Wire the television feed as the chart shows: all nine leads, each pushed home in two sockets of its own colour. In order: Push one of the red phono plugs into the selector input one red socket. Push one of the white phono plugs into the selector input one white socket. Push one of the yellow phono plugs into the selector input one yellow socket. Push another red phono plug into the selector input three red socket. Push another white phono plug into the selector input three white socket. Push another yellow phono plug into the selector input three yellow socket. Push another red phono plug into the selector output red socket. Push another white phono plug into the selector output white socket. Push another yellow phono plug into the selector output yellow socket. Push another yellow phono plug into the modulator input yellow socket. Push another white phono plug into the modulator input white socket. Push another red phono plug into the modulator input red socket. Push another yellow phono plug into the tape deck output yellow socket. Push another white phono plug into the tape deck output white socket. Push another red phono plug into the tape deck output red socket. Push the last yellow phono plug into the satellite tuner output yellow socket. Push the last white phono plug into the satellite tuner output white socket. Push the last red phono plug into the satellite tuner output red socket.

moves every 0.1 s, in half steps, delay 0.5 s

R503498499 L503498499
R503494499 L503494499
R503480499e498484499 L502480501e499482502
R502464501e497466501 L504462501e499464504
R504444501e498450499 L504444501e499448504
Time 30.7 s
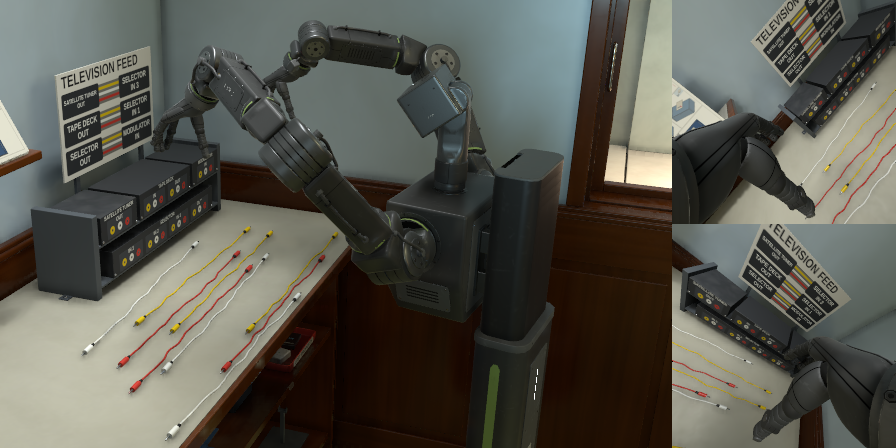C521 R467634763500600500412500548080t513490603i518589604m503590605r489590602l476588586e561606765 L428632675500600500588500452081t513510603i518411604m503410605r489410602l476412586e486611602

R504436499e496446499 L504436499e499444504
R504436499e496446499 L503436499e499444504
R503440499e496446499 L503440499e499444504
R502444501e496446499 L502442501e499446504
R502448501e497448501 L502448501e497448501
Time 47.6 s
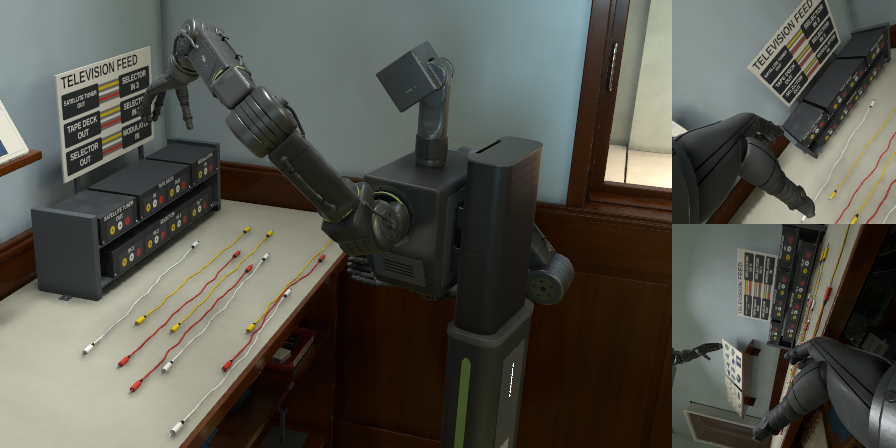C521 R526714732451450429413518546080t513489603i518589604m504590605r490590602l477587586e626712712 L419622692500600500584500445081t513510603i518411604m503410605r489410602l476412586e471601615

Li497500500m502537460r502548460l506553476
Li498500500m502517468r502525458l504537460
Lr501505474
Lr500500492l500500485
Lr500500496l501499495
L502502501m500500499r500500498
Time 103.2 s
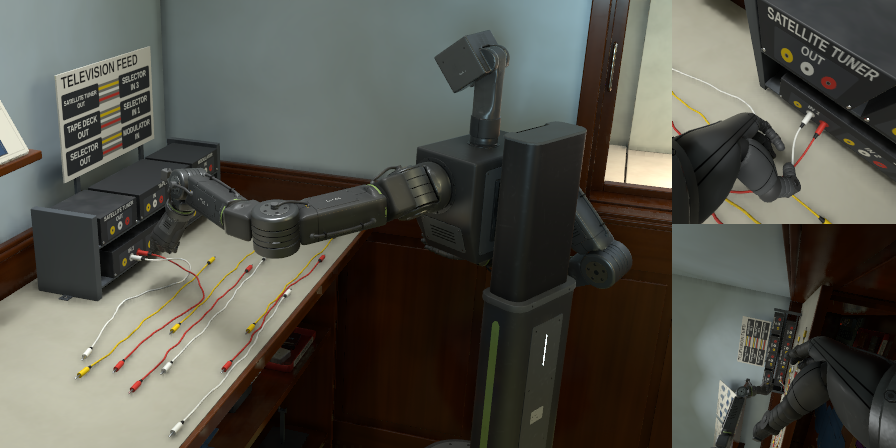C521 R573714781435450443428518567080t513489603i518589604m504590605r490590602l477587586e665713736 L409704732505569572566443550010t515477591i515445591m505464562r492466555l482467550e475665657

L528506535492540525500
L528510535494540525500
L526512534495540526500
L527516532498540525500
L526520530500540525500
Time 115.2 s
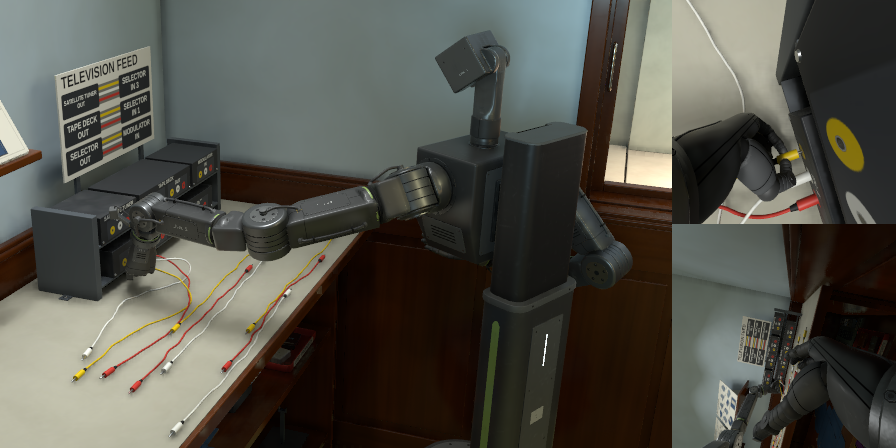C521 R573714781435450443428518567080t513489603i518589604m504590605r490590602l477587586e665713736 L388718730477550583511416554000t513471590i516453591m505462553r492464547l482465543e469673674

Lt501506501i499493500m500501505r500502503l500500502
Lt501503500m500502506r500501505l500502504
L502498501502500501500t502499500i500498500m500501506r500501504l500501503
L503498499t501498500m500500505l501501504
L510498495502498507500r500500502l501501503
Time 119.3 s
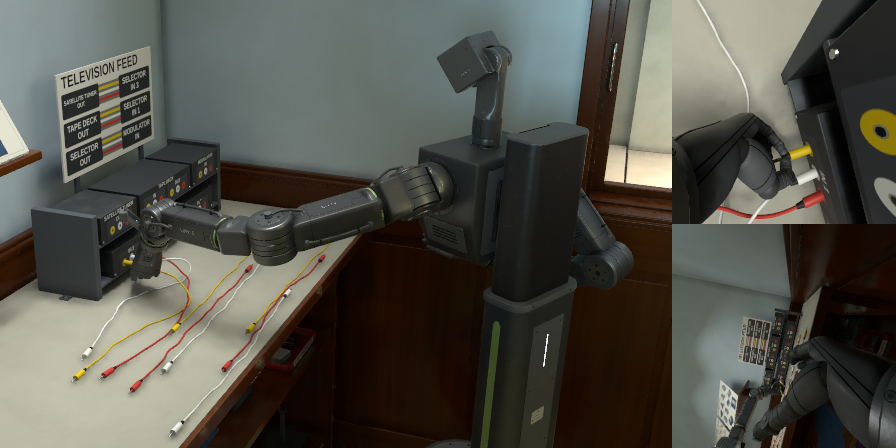C521 R574714780435450443428518567080t513489603i518589604m504590605r490590602l477587586e665713736 L390718729471545584517416551000t514468590i516455592m506462553r492466548l482466543e472673667

Lt500509501i498488500m500500505
Lt500508501m500499504l500500503
Lt500503500i499498500
Ll500500501
Lt500499500
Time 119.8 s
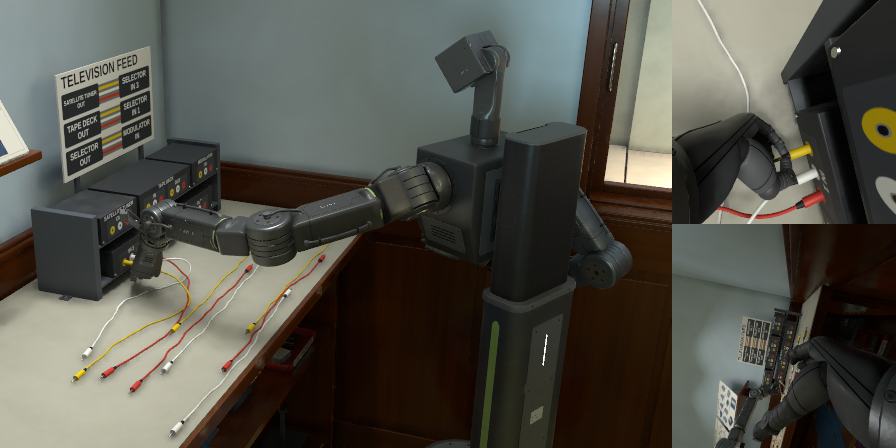C521 R573714781435450443428518567080t513489603i518589604m504590605r490590602l477587586e665713736 L390718729470545585517415551000t514470590i516453591m506464558r492465551l482466546e472673666

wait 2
L506488487
L511474472
L525454456
L542436451
L564420454
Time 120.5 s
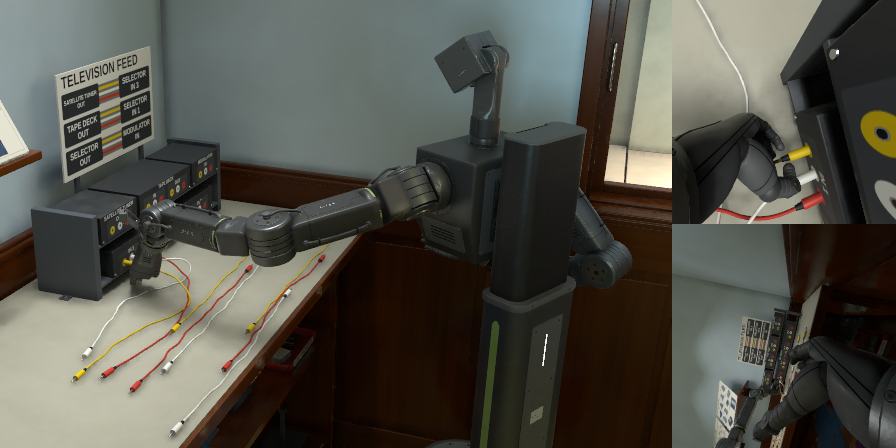C521 R573714781435450443428518567080t513489603i518589604m504590605r490590602l477587586e665713736 L389718729471545584517415551011t515477591i514444591m506463562r492466555l482467550e472673666

L584408465
L596402480
L598404491
L593412500
L581424504
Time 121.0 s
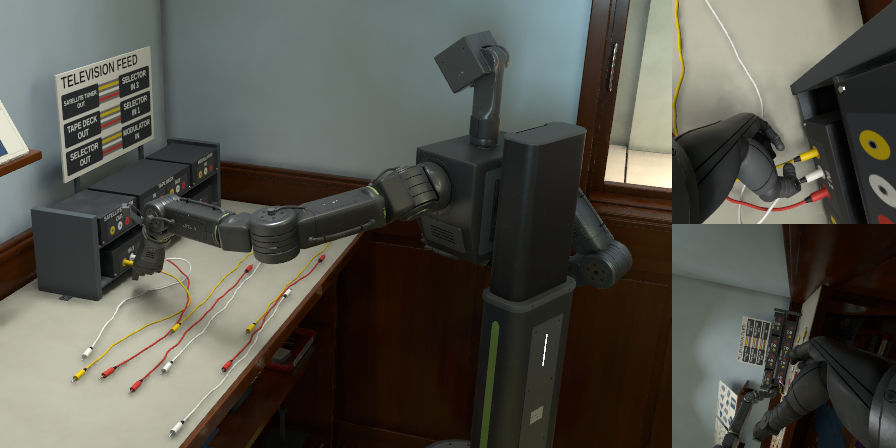C521 R573714781435450443428518567080t513489603i518589604m504590605r490590602l477587586e665713736 L394711722470545584517416551011t515477591i514444591m506463562r492466555l482467550e474669659

L568438506
L553450505
L534468505
hold
hold
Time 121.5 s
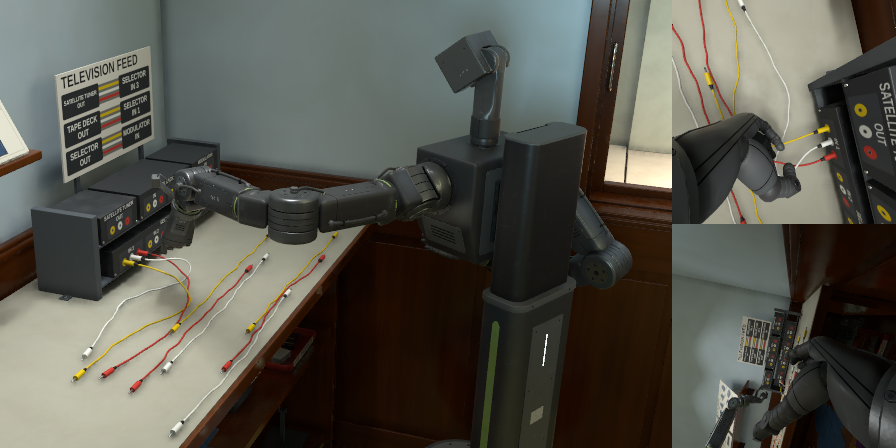C521 R573714781435450443428518567080t513489603i518589604m504590605r490590602l477587586e665713736 L412693718470545584517416551011t515477591i514444591m506463562r492466555l482467550e483653644

hold
hold
hold
hold
L503498503
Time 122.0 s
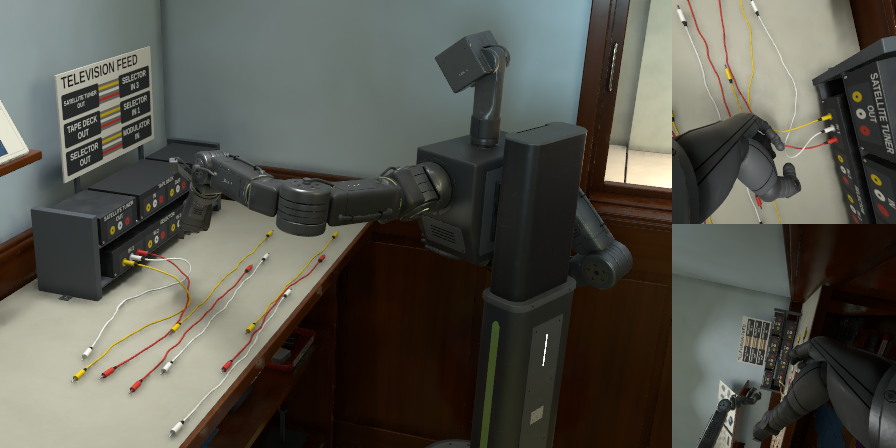C521 R573714780435450443428518567080t513489603i518589604m504590605r490590602l477587586e665713736 L420685719470545584517416551011t515477591i514444591m506463562r492466555l482467550e488647640

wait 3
B500500499
B500500490
B500499473
B500499455
B500499443
B500499438
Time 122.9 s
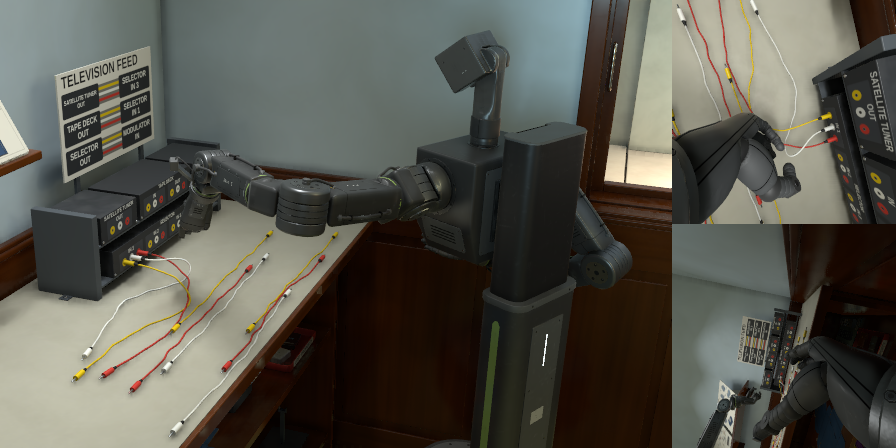C521 R573714780435450443428518567080t513489603i518589604m504590605r490590602l477587586e665713736 L420685719471545585517415551011t515477591i514444591m506463562r492466555l482467550e488647640

B500498441
B500498450
B501499465
B500500483
hold
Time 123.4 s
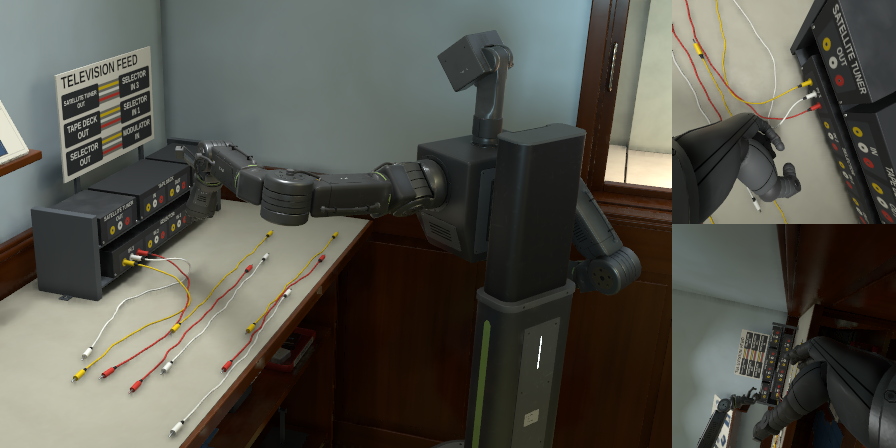C521 R583714783427450453438518577080t513489603i518589604m504590605r490590602l477587586e667713727 L423685744483545588524415548011t515477591i514444591m506463562r492466555l482467550e480647653

hold
hold
hold
hold
hold
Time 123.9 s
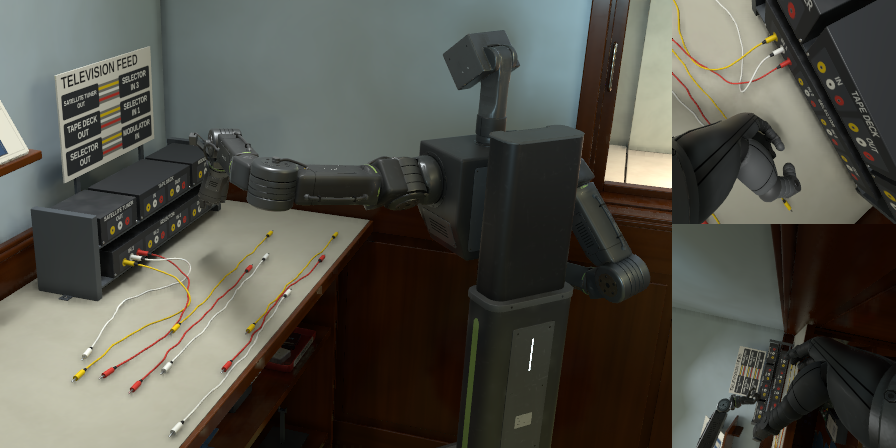C521 R592714784422450463449518584080t513489603i518589604m504590605r490590602l477587586e669713716 L428685767495545589530416544011t515477591i514444591m506463562r492466555l482467550e472647672

hold
hold
L500496500500504506500
L494494500497510516500
L485488499495518528500
L479482499492528542500
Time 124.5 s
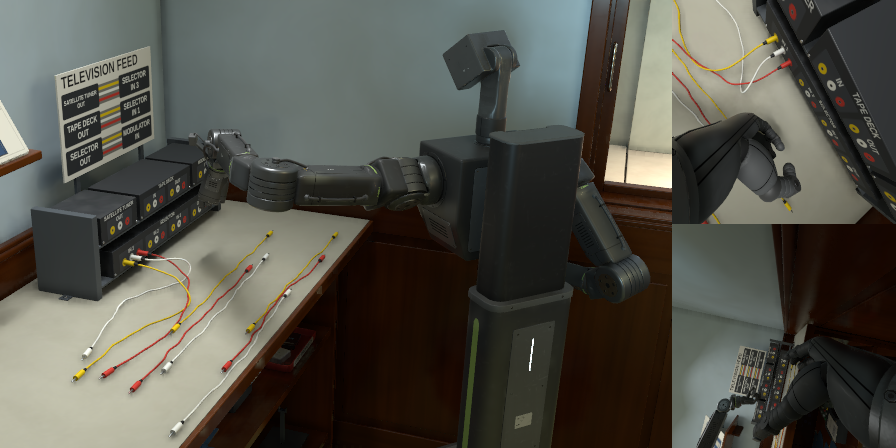C521 R592714784422450463449518584080t513489603i518589604m504590605r490590602l477587586e669713716 L428685766495545589530415544011t515477591i514444591m506463562r492466555l482467550e472647672

L473476497487540557500e505498491
L470470496482550572500e508496488
L466462495475558587500e509498486
L468456495466566600500e512494483
L470450496455572614500e513496481
L475446494443578626500e515492480
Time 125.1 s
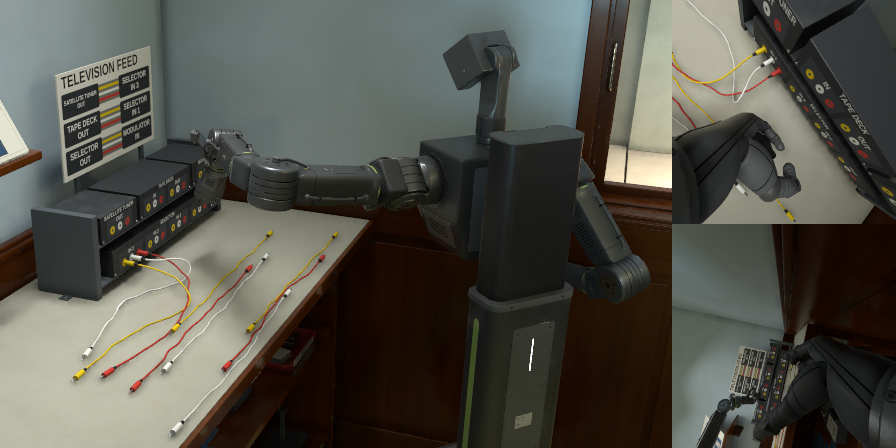C521 R592714784422450463449518584080t513489603i518589604m504590605r490590602l477587586e669713716 L426684766497546589545421542011t515477591i514444591m506463562r492466555l482467550e472647671

L479442493431582637500e519490475
L488442492418584648500e519494475
L496440492406584658500e519498475
L506440494397580668500e523500470
L515444492387576677500e525498468
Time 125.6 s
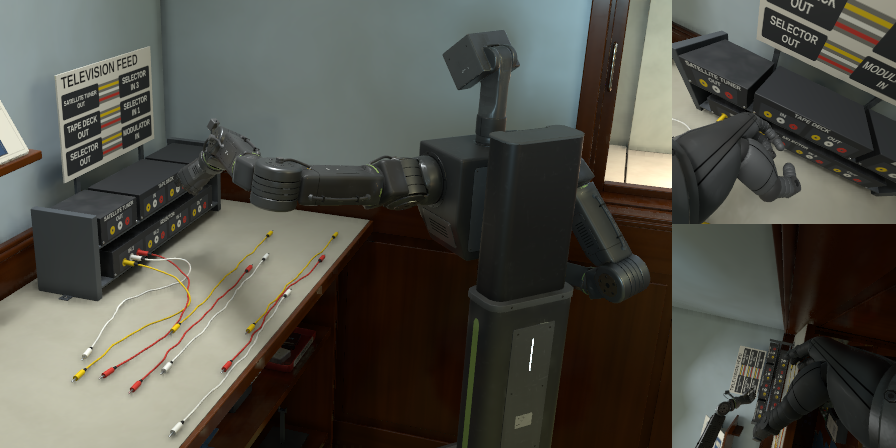C521 R592714784422450463449518584080t513489603i518589604m504590605r490590602l477587586e669713716 L419677765499561579594472522011t515477591i514444591m506463562r492466555l482467550e474646668

L527448494380572685500e525502470
L540454499378566693500e525506470
L552462501377564697500e528506467
L564476503377560701500e527510469
L577490505381558703500
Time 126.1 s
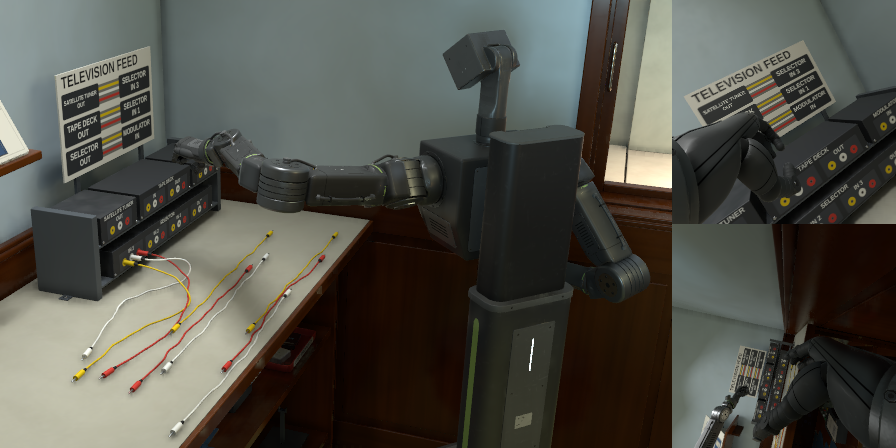C521 R592714784422450463449518584080t513489603i518589604m504590605r490590602l477587586e668713716 L415666763458578546564562454011t515477591i514444591m506463562r492466555l482467550e478645663

L585510505385558704500
L590530503388560701500
L590552497392562694500e528514474
L586570489397562687500e527516475
L577584479401564675500e527516475
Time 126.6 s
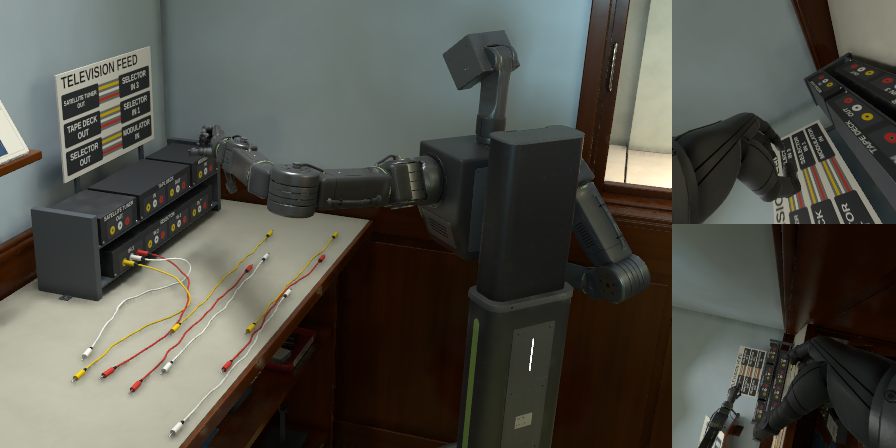C521 R592714784422450463449518584080t513489603i518589604m504590605r490590602l477587586e669713716 L421654762408506540461505408011t515477591i514444591m506463562r492466555l482467550e483645656

L563592471404566664500e523516480
L547596461407564650500e524520479
L534596455412562637500e520522484
L521590450419558622500e520518486
L509580448424554607500e516514489
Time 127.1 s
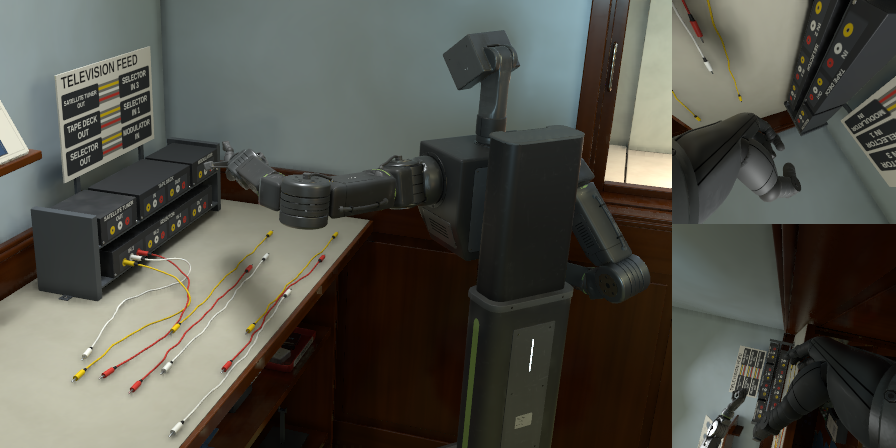C521 R592714784422450463449518584080t513489603i518589604m504590605r490590602l477587586e669713716 L440659763475461588507408461011t515477591i514444591m506463562r492466555l482467550e489649650

L501570448429548590500e514516490
L495556452438540576500e515518488
L491544457447534562500e511512491
L491534463458526549500e511508493
L494522473467520535500e505508497
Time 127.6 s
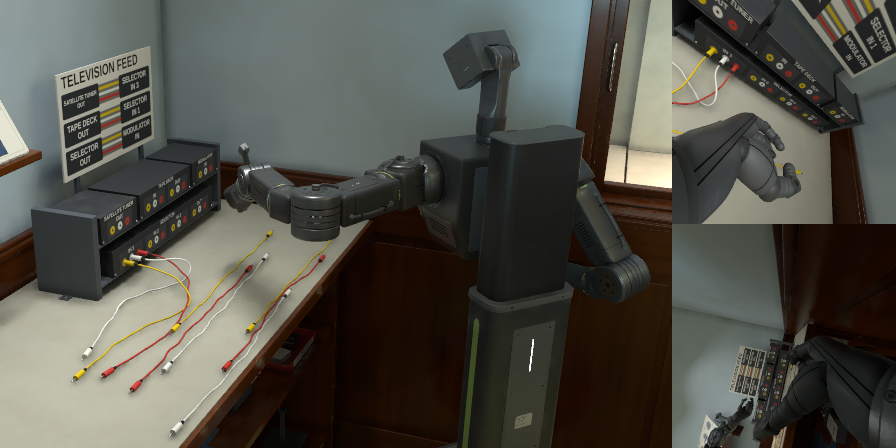C521 R592714784422450463449518584080t513489603i518589604m504590605r490590602l477587586e668712716 L452681755529529591585448489011t515477591i514444591m506463562r492466555l482467550e494652646

L497514484478512522500
L498506493
hold
hold
L502498501
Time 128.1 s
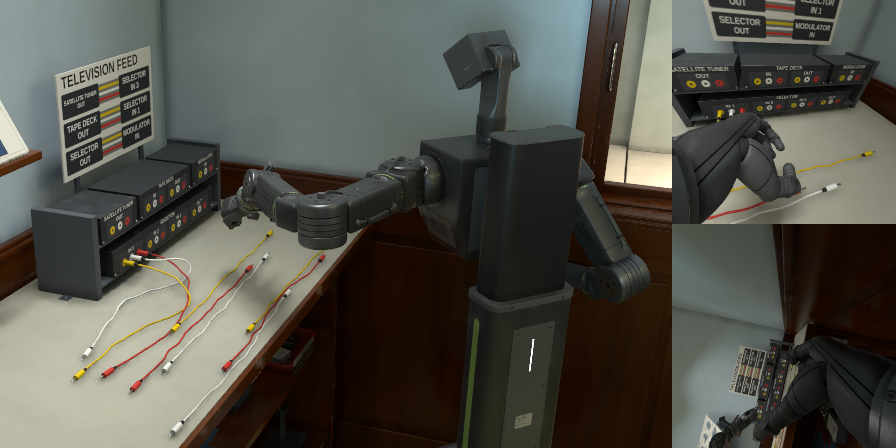C521 R592714784422450463449518584080t513489603i518589604m504590605r490590602l477587586e668713716 L450694744521577561597493475011t515477591i514444591m506463562r492466555l482467550e497655644

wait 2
L501520503
L501544503
L501570503
L502582501
L502582501499500502500e491524508
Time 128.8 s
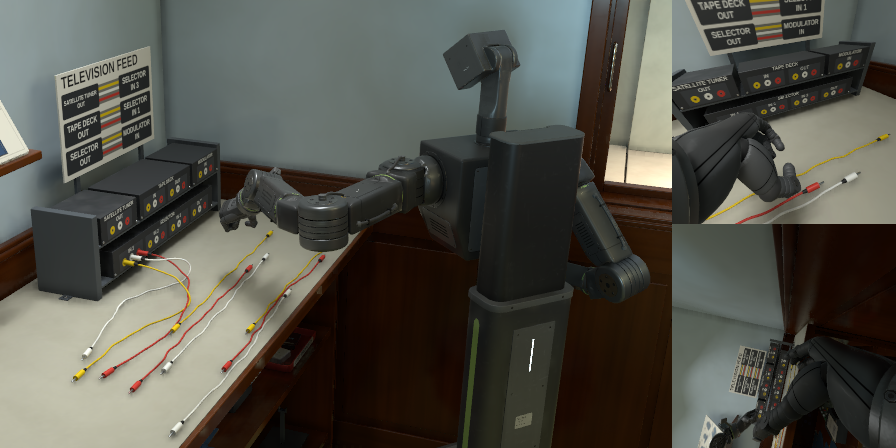C521 R592714784422450463449518584080t513489603i518589604m504590605r490590602l477587586e668713716 L450697741517584552595500470011t515477591i514444591m506463562r492466555l482467550e498656644

L502576501e492530506
L502562501
L502548501
L502528501
hold
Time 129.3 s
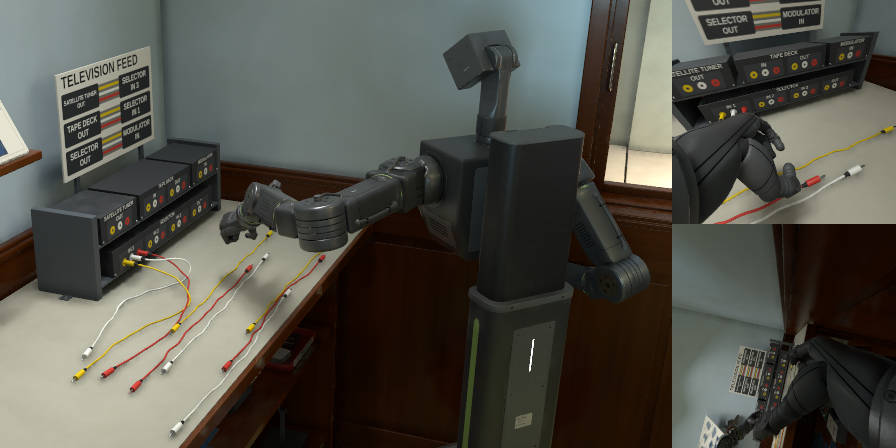C521 R592714784422450463449518584080t513489603i518589604m504590605r490590602l477587586e668713716 L450706741517584552595500470011t515477591i514444591m506463562r492466555l482467550e496657644

hold
hold
hold
hold
L499500502
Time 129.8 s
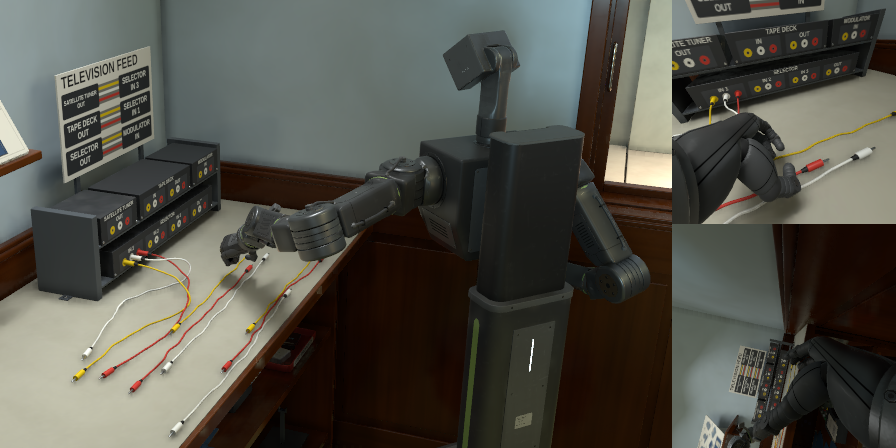C521 R592714784422450463449518584080t513489603i518589604m504590605r490590602l477587586e669713716 L449718741516584552595500470011t515477591i514444591m506463562r492466555l482467550e495662646

hold
L499500502
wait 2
L504508518
L507516534
L511528548500498500500
L512534551
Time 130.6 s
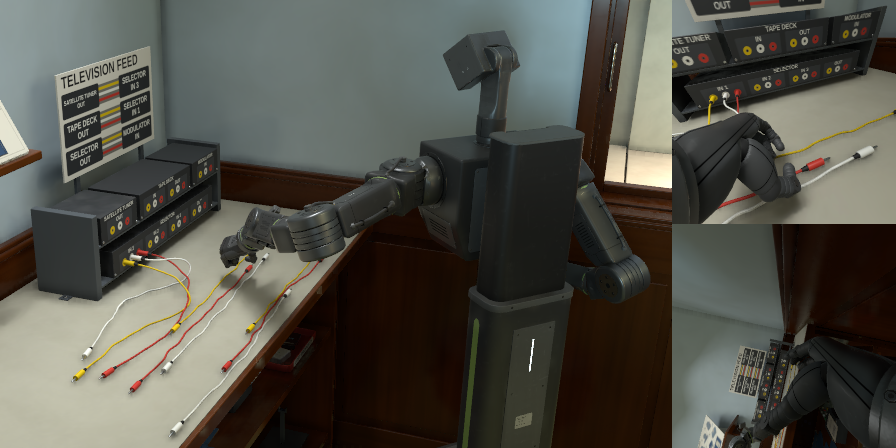C521 R592714784422450463449518584080t513489603i518589604m504590605r490590602l477587586e669713716 L449719741516584552595500470011t515477591i514444591m506463562r492466555l482467550e494662646

L510540539
L506542525
L504538512
L503528505
L502516501
L502508501
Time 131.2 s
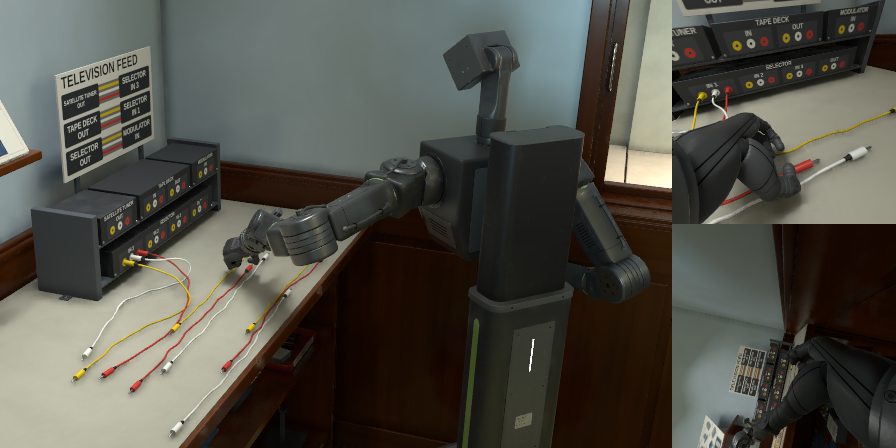C521 R592714784422450463449518584080t513489603i518589604m504590605r490590602l477587586e669713716 L451723748516584552596500471011t515477591i514444591m506463562r492466555l482467550e490666650

hold
hold
hold
Lt500496500i501505500
hold
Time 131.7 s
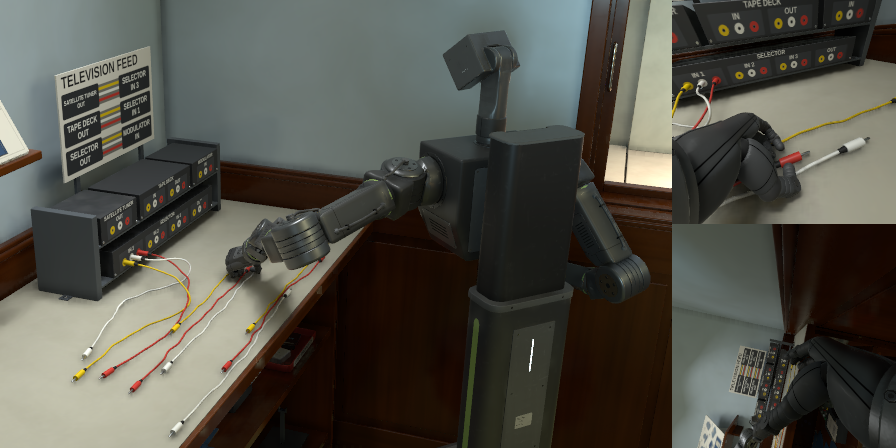C521 R592714784422450463449518584080t513489603i518589604m504590605r490590602l477587586e669713716 L451730751516584552596500471011t515477591i514444591m506463562r492466555l482467550e487669653

hold
Li500505500
Lt499497500i500505500
Li500505500
Lt499497500i501505500
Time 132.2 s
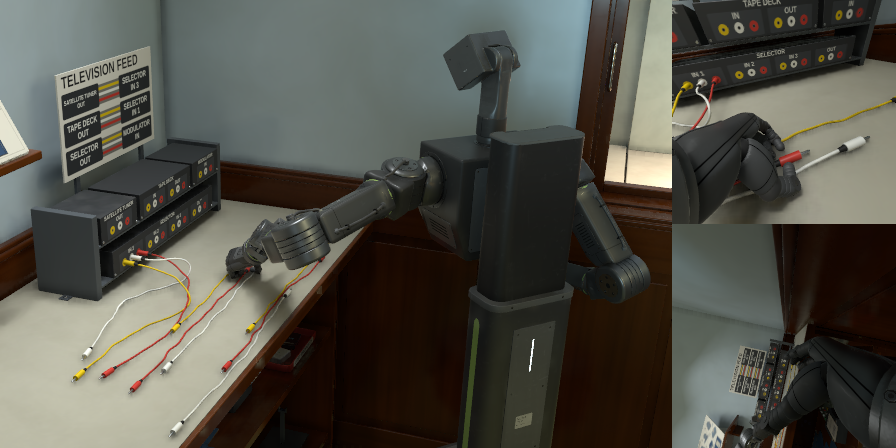C521 R592714784422450463449518584080t513489603i518589604m504590605r490590602l477587586e669713716 L451730751516584552596500471009t515476590i515446592m506463562r492466555l482467550e487669653

Lt499502500i501505500
Lt500498499i501503498
Lt500495498i501505497m500500497r500500498l500500498
hold
Lr500500497
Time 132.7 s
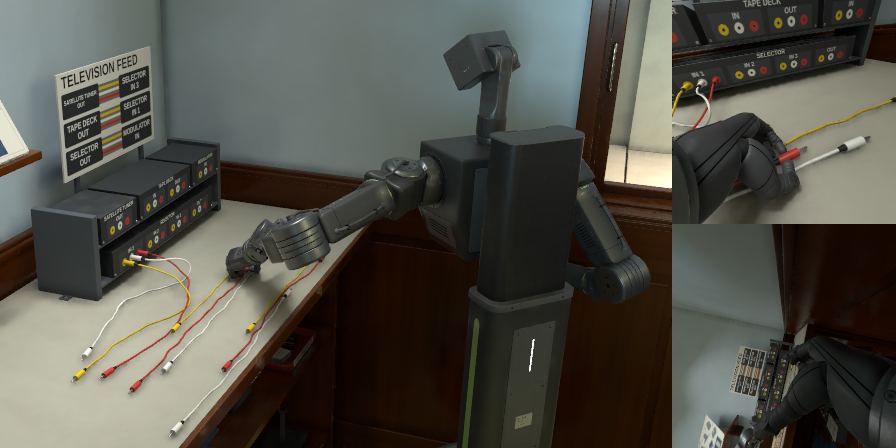C521 R592714784422450463449518584080t513489603i518589604m504590605r490590602l477587586e669713716 L451730751516584552596500471003t515473591i515451592m506463562r492466555l482467550e487669653

Lm500500497l501500498
Lr500500498
Lm500500497r500500498l500500498
hold
L500500500m500500497r500500498l500500498
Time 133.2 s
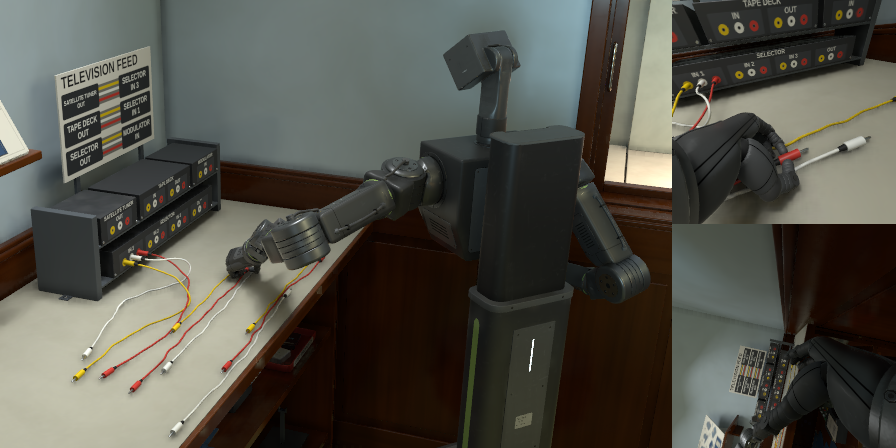C521 R592714784422450463449518584080t513489603i518589604m504590605r490590602l477587586e669713716 L451730751516584552596500471002t515473590i516453592m506463560r492466554l482467549e487669653

L500494500
L500486500e506502496
L500480500r500499499l500499499
L501472503
L501460504501498498500
L499448508501496498500
L494440517498484493500r500499499
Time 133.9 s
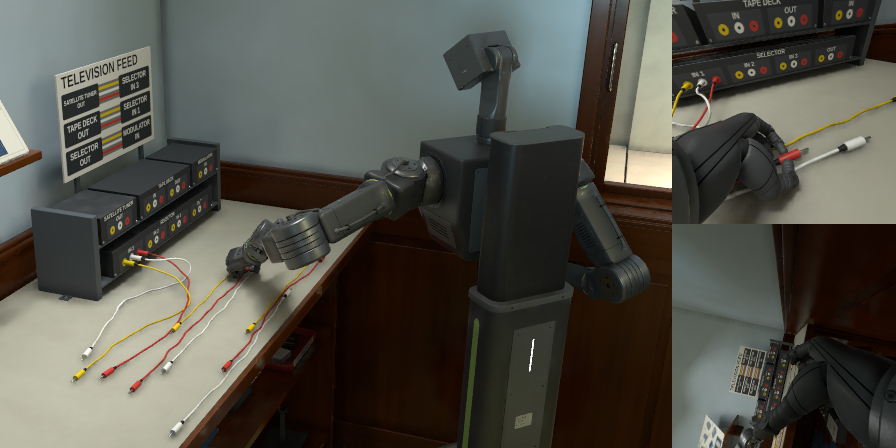C521 R592714784422450463449518584080t513489603i518589604m504590605r490590602l477587586e669713716 L451730751516584552596500471002t515473590i516453592m506463555r492466550l482467545e487669653

L491436527496472486500
L488442536494462481500
L484450541494458479500
L480458546495456477500
L480466548497456478500
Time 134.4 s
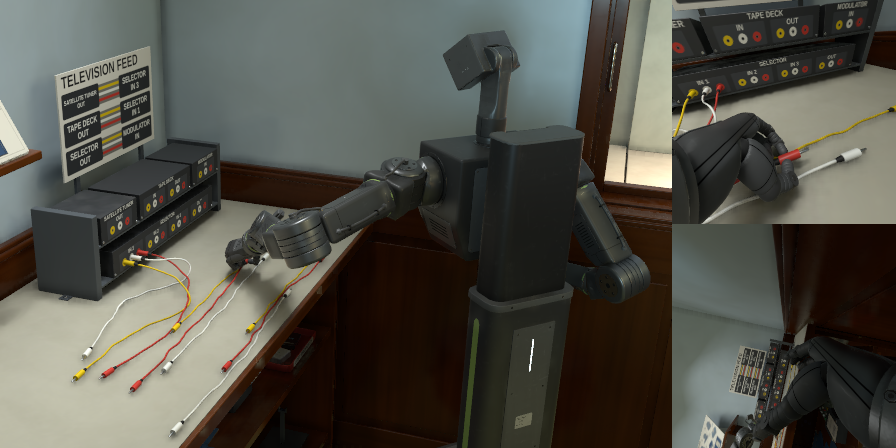C521 R592714784422450463449518584080t513489603i518589604m504590605r490590602l477587586e669713716 L451724751516584552596500472002t515472590i516453592m506463554r492465549l482466544e488668652

L478472552499456478500
L478476554499456478500
L477480556501456477500
L476484557503456478500
L476488557505456479500
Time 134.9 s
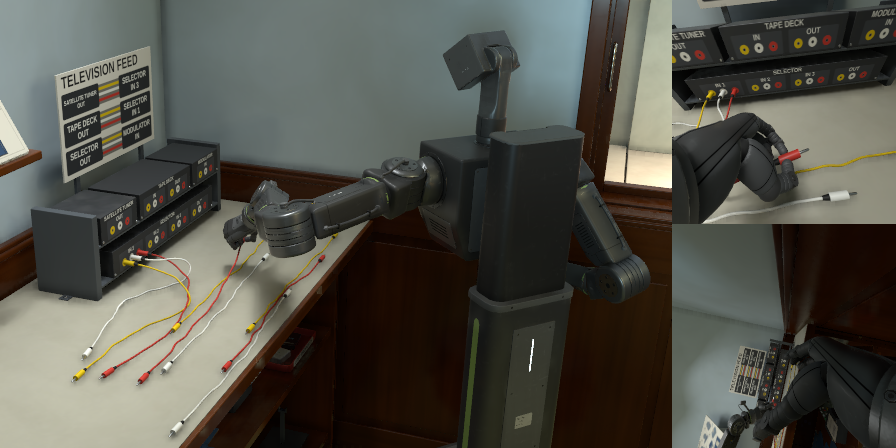C521 R592714784422450463449518584080t513489603i518589604m504590605r490590602l477587586e669713716 L448713758513584553599487496002t515472590i516453592m506463554r492464548l482466544e480665660

L476490557505454479500
L477492556505454479500
L477492556507456479500
L475494555509456480500e483472576
L473494554511456480500
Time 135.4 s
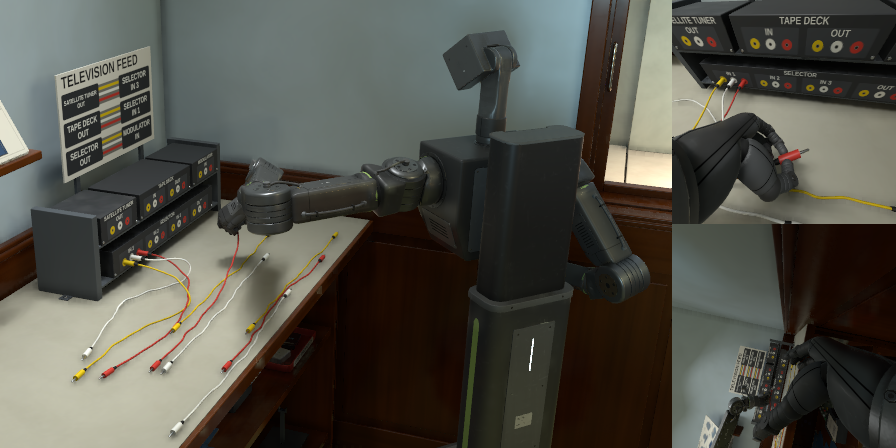C521 R592714784422450463449518584080t513489603i518589604m504590605r490590602l477587586e669713716 L443708769510582557592470527002t515472590i516453592m506463554r492464548l482466544e469660675

L471494554512456483500
L471496554514456484500
L470500551516456484500
L469502549516454484500
L464506543518454485500
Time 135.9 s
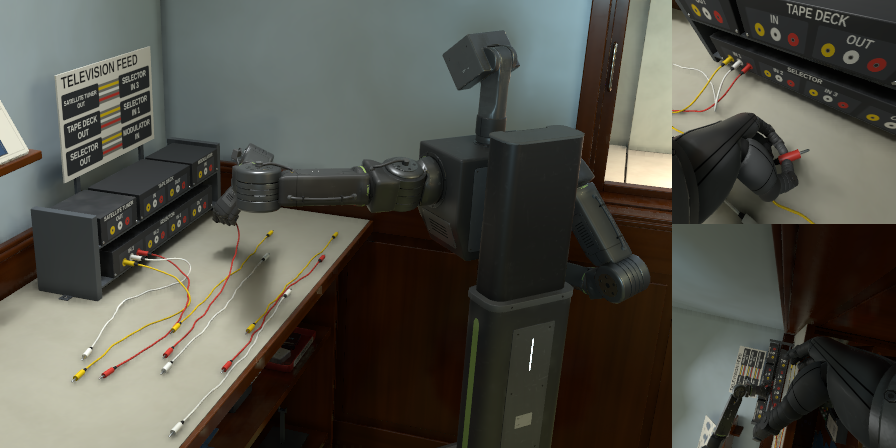C521 R592714784422450463449518584080t513489603i518589604m504590605r490590602l477587586e669713716 L437707781504578562573455552002t515472590i516453592m506463554r492464548l482466544e464655692

L461512540517456487500
L458522530519456487500
L456530523518458489500
L457540515515466492500
L462546512510476495500
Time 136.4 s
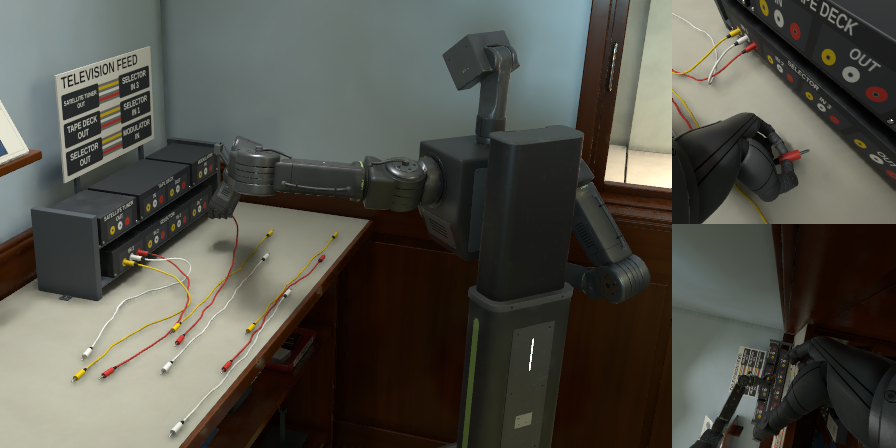C521 R592714784422450463449518584080t513489603i518589604m504590605r490590602l477587586e669713716 L430707792492572569547442566002t515472590i516453592m506463554r492464548l482466544e462651706

L472544507
L482536502
L492522499
L498508499
hold
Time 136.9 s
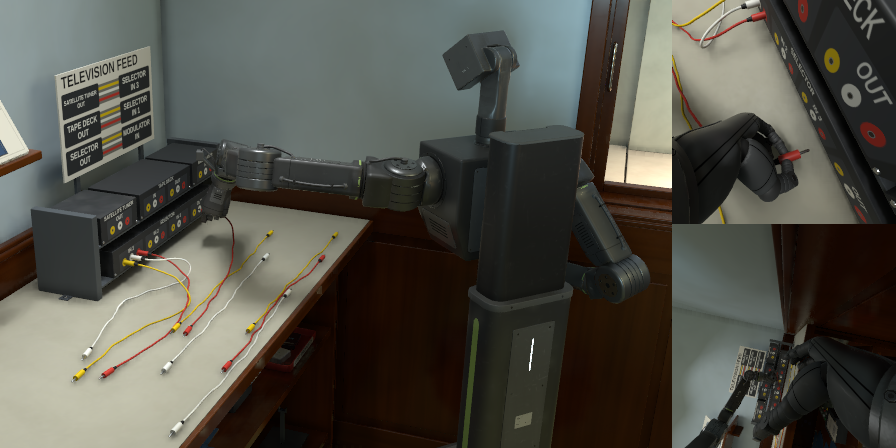C521 R592714784422450463449518584080t513489603i518589604m504590605r490590602l477587586e669713716 L421712799477565573520430569002t515472590i516453592m506463554r492464548l482466544e462653715

hold
hold
hold
hold
L503496497
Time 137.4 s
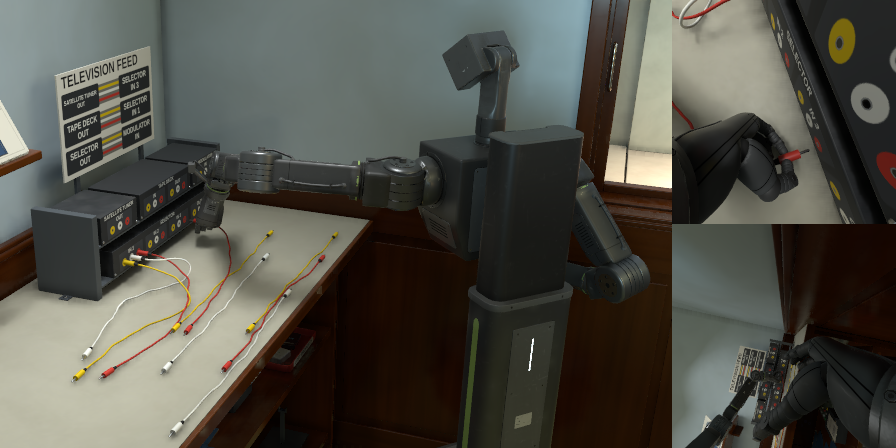C521 R592714784422450463449518584080t513489603i518589604m504590605r490590602l477587586e669713716 L417719800474564573516429568002t515472590i516453592m506463554r492464548l482466544e462656719

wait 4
L496498501
L487498500
L485498499
L487498500
L491498501
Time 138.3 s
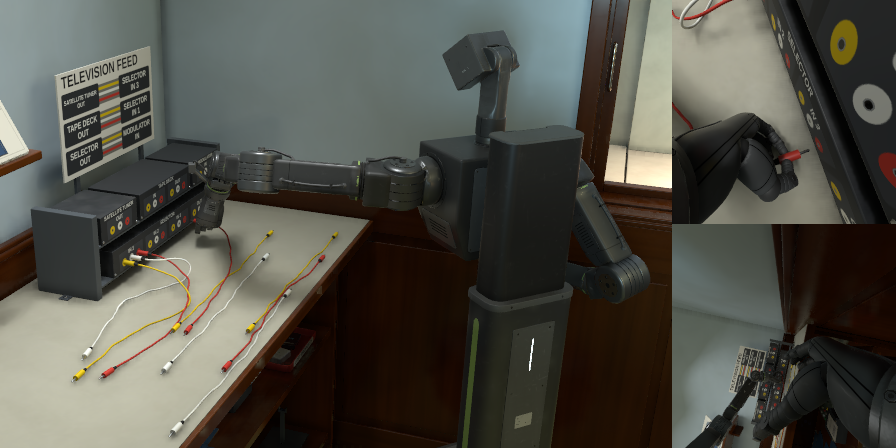C521 R592714784422450463449518584080t513489603i518589604m504590605r490590602l477587586e669713716 L417718800474564573516429568002t515472590i516453592m506463554r492464548l482466544e462656719

L493496502
L495496503
L495496503
hold
hold
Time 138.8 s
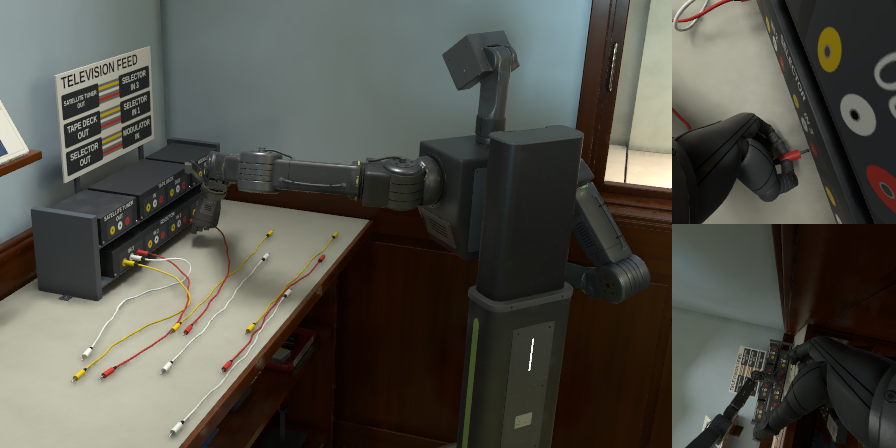C521 R592714784422450463449518584080t513489603i518589604m504590605r490590602l477587586e669713716 L414719800474564573516429568002t515472590i516453592m506463554r492464548l482466544e462656720

hold
Lt501494497i501506497
L499498502501498498500t502489495i502511494
L497498501t503484491i503515490
L495498503m500500499l500499499
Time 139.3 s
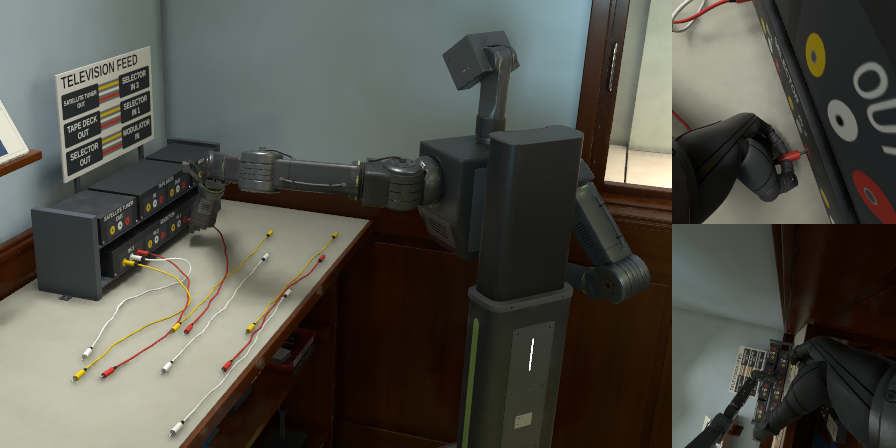C521 R592714784422450463449518584080t513489603i518589604m504590605r490590602l477587586e669713716 L413718801474564573516429568002t514472590i516454592m506463554r492464548l482466544e463657721

L493498502t502485492i503514491r500500499
L491498503t502484492i503515490m500499499
L491498503t503484492l500500499
L491500503
hold
hold
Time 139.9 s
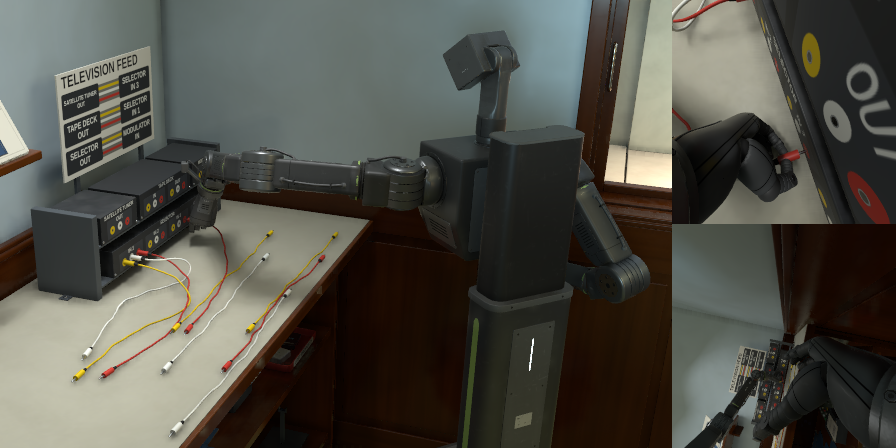C521 R592714784422450463449518584080t513489603i518589604m504590605r490590602l477587586e669713716 L413718801474564573515428568001t514472590i516454591m506463554r492464548l482465544e463657722

hold
L500498500t504482489i504518487
Lt504480488i504519486
Lt504486492i503513490m500501502r500500501l500500501
Lt502497498i500501497m500500505r500502503l501502505
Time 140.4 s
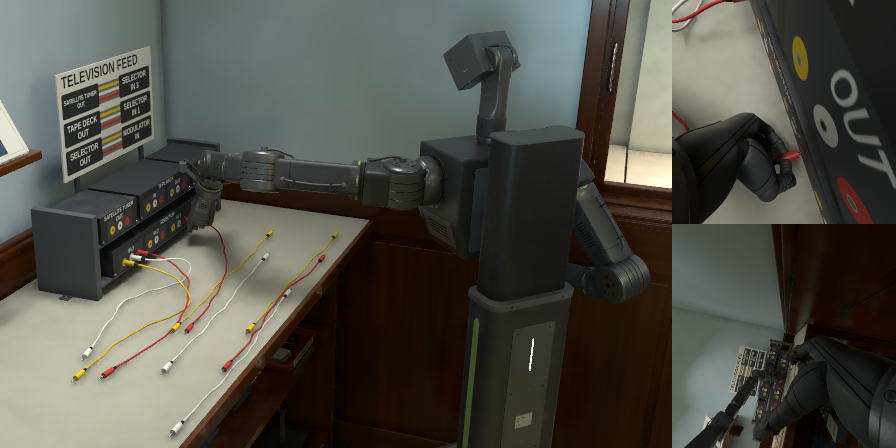C521 R592714784422450463449518584080t513489603i518589604m504590605r490590602l477587586e669713716 L411718801474564573515428568001t513471590i516454592m506462553r492464547l482465543e463657724

Lt502505501i499492499m500502507r500501504l500501504
Lt502506502i499490500m500501504r500501504l501501506
Lt501507502i499491501m500500502
Lt500503500i499496501m499500503r500500502l501501502
Lr500500502l500500501
